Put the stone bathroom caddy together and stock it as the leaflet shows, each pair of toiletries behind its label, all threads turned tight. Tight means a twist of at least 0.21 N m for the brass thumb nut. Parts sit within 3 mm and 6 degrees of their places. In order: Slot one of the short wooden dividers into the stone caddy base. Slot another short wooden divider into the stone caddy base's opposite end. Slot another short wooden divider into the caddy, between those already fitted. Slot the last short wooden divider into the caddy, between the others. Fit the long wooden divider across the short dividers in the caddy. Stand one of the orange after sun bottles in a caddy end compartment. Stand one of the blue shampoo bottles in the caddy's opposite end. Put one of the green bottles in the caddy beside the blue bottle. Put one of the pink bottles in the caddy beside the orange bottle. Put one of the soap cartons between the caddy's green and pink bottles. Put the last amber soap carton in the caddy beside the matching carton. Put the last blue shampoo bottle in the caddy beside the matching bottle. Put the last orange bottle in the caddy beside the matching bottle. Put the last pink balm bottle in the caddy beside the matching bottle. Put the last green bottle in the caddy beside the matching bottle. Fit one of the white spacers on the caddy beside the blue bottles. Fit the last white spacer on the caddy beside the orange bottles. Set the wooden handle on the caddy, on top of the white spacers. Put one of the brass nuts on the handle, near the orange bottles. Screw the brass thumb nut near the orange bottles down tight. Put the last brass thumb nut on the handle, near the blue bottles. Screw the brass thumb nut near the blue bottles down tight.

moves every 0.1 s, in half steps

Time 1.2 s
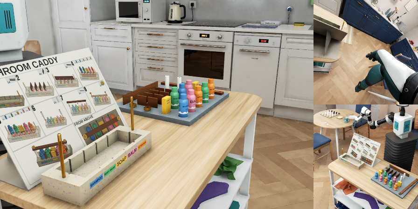C518 R349534433500600500561500420096t515488623i521606624m504606625r487607622l472604602e297551478

R502496503
R501486504498500497500
R501468504495500494500
R497452500491496492500
R494442492490488490500
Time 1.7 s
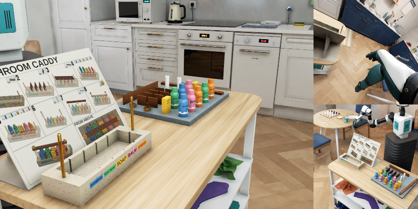C518 R349528432504600496562494422096t515488623i521606624m504606625r487607622l472604602e294547476

R492448483489478493500
R493462478491470495500
R498480478494470499500
R501494482501474504500
R506500485506478508500
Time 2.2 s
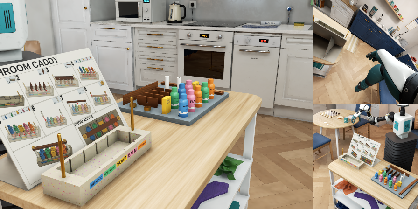C518 R348522427506600494578491438096t515488623i521606624m504606625r487607622l472604602e285538474

R507502487509480511500
R507506487507476509500
R506508482506468508500
R507508479504466505500
R511508481501470502500
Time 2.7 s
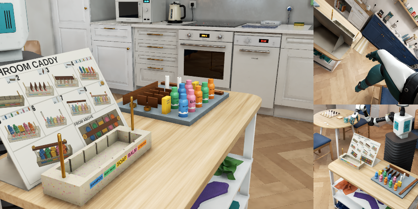C518 R349525422500600500591500459096t515488623i521606624m504606625r487607622l472604602e297538471

R512506486500476500500
R511504489498482501500
R508502494498490501500
hold
hold
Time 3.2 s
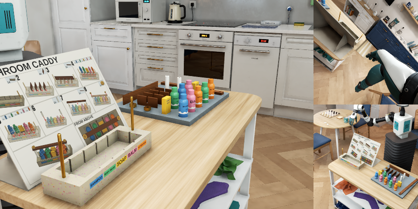C518 R351526420500600500595500469096t515488623i521606624m504606625r487607622l472604602e302538469

R500496503
hold
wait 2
R501494504
R501492504
R501492504
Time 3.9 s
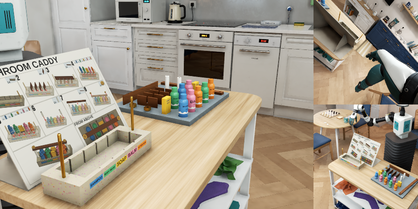C518 R351526420500600500595500469096t515488623i521606624m504606625r487607622l472604602e302538469

hold
hold
hold
B500499501
B500497503
B500495505
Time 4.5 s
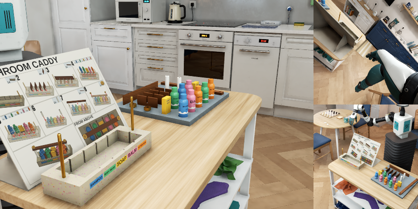C518 R351525419500600500595500470096t515488623i521606624m504606625r487607622l472604602e303538469

B500492507
B500490509
B500487512
B499485514
B499482516
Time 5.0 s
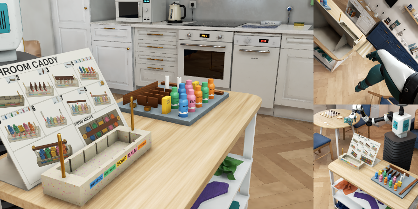C518 R353526416500600500596500473096t515488623i521606624m504606625r487607622l472604602e302538464

B500480518
B500478521
B500476523
B500474524
B500471526
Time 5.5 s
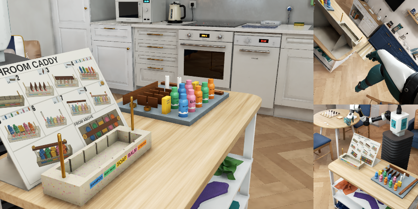C518 R356526409500600500598500481096t515488623i521606624m504606625r487607622l472604602e302538454

B500469528
B500467531
B500466532
B500463534
B500461536
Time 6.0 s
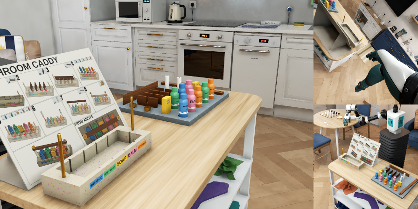C518 R361526401500600500600500492096t515488623i521606624m504606625r487607622l472604602e302538439

B500459538
B500457540
B500456541
B500454542
B500452544
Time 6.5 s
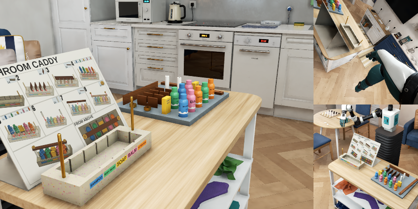C518 R369526390500600500600500507096t515488623i521606624m504606625r487607622l472604602e305538420

B501451545
B501449547
B501448548
B501447550
B501446551
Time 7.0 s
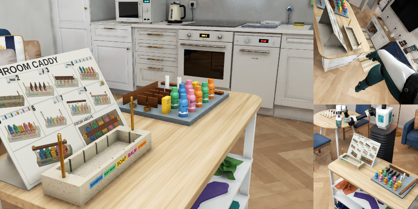C518 R381526380500600500597500524096t515488623i521606624m504606625r487607622l472604602e313538398

B501444552
B501444552
B501443553
B501442554
B501441554
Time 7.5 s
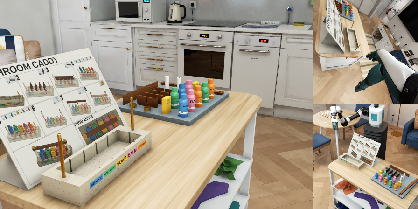C518 R396526371500600500591500542096t515488623i521606624m504606625r487607622l472604602e325538376

B501439556
B501439557
B501439556
B501439556
B502439557
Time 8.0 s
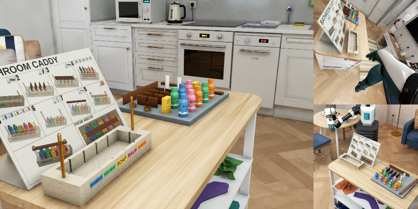C518 R413526364500600500580500560096t515488623i521606624m504606625r487607622l472604602e343538355

B502439557
B501438558
B501437558
B501438557
B501438557
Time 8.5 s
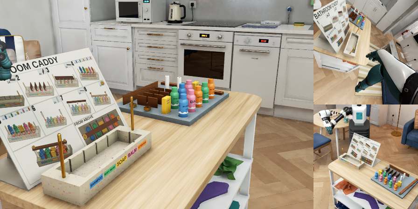C518 R431526361500600500566500575096t515488623i521606624m504606625r487607622l472604602e364538339

B501438557
B502438557
B502439557
B501440556
B501440555
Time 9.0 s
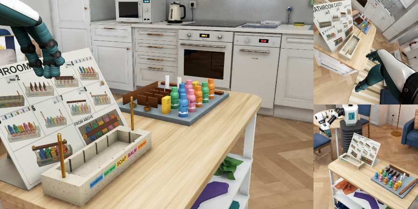C518 R450526362500600500550500587096t515488623i521606624m504606625r487607622l472604602e389538327

B501441554
B501442554
B501443553
B501443553
B501445551
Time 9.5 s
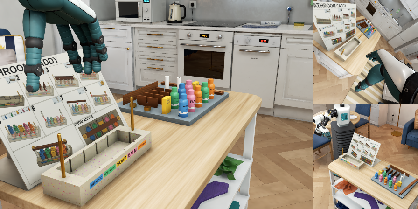C518 R467526367500600500532500595096t515488623i521606624m504606625r487607622l472604602e414538320

B501447550
B501447549
B501448548
B501450546
B501452545
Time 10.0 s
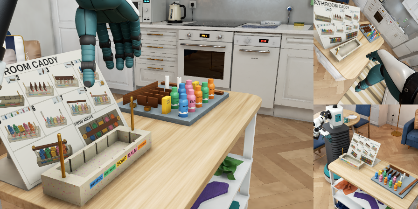C518 R480526373500600500517500599096t515488623i521606624m504606625r487607622l472604602e438538318

B500453543
B500454542
B500456541
B500459539
B500460537
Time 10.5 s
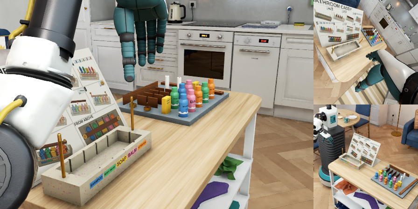C518 R492526381500600500501500600096t515488623i521606624m504606625r487607622l472604602e458538320

B500461536
B500464533
B500466532
B500468530
B500469528
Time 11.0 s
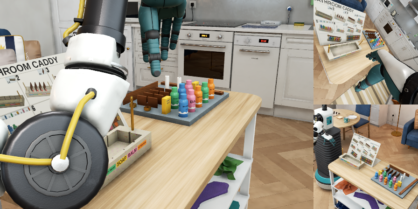C518 R499526388500600500490500600096t515488623i521606624m504606625r487607622l472604602e473538324

B500471526
B500474524
B500477522
B500479520
B500481518
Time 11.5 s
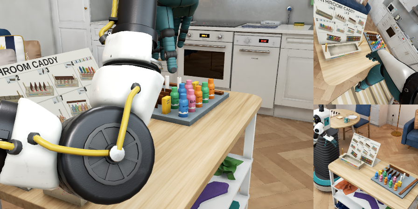C518 R505526393500600500482500598096t515488623i521606624m504606625r487607622l472604602e484538327

B500483515
B499486513
B499488511
B500490509
B500492507
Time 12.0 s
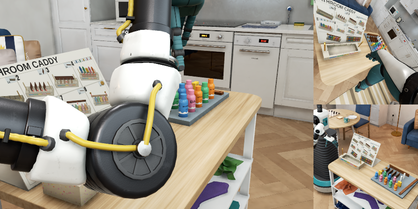C518 R507526396500600500477500597096t515488623i521606624m504606625r487607622l472604602e490538329

B500495505
hold
hold
hold
B500499501
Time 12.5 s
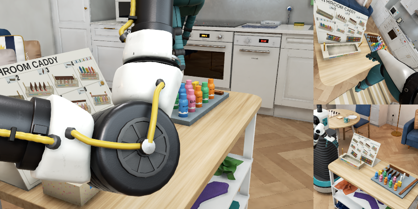C518 R507525397500600500477500597096t515488623i521606624m504606625r487607622l472604602e491538330

B499498502
B499497503
B498495504
B498493506
B497491508
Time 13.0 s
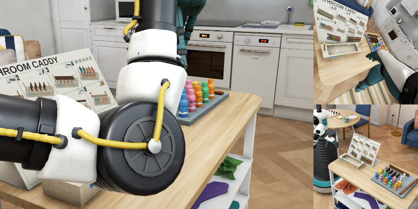C518 R508526397500600500475500597096t515488623i521606624m504606625r487607622l472604602e492538330

B497490509
B496488511
B496487512
B495485514
B494484515
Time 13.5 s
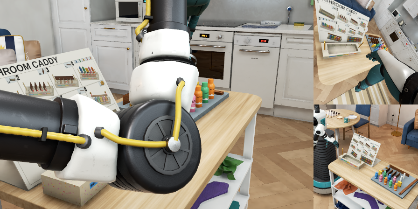C518 R510526399500600500471500596096t515488623i521606624m504606625r487607622l472604602e497538330

B494482517
B494480517
B493478519
B493477521
B492476522
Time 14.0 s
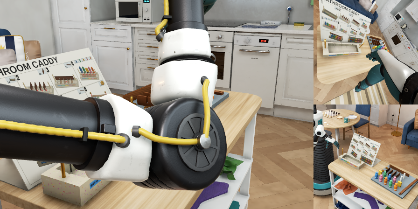C518 R513526401500600500465500594096t515488623i521606624m504606625r487607622l472604602e504538331

B492474523
B491473525
B491471526
B491470527
B490468529
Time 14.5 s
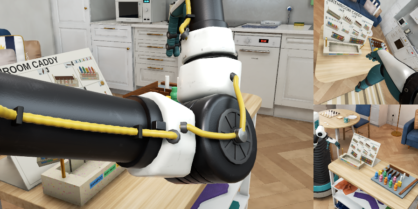C518 R516526403500600500456500590096t515488623i521606624m504606625r487607622l472604602e513538334

B490467530
B489466531
B489465532
B489463533
B489461534
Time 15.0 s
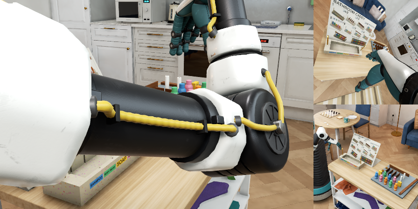C518 R519525408500600500446500584096t515488623i521606624m504606625r487607622l472604602e524538338

B488461535
B487459537
B488459537
B488458538
B487457539
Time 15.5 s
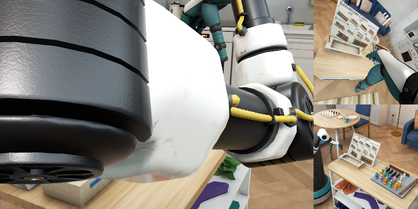C518 R523526413500600500435500576096t515488623i521606624m504606625r487607622l472604602e537538345

B486455541
B486454541
B486454541
B486453543
B486452544
